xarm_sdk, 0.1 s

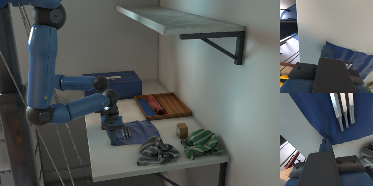R 302 -129 13, 3 -1 -100, 95 -32 3, 2. L 296 64 19, 1 0 -100, 100 -2 1, 0. Base. Camera 65 -1323 709, 28 89 -35, 95 -30 -1
right.set_servo_cartesian([302.5, -128.7, 13.1, 178.4, -0.1, 71.3])
right.set_gripper_position(19)
left.set_servo_cartesian([295.5, 64.5, 19.0, 179.2, 0.3, 88.8])
left.set_gripper_position(1)
base.move(0.0, 0.0, 0.0)

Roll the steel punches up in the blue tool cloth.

right.set_servo_cartesian([302.7, -129.0, 9.9, 178.5, -0.2, 71.3])
right.set_gripper_position(0)
left.set_servo_cartesian([299.3, 64.1, 22.2, 179.2, 0.1, 88.8])
left.set_gripper_position(166)
base.move(0.1, 0.1, 0.0)
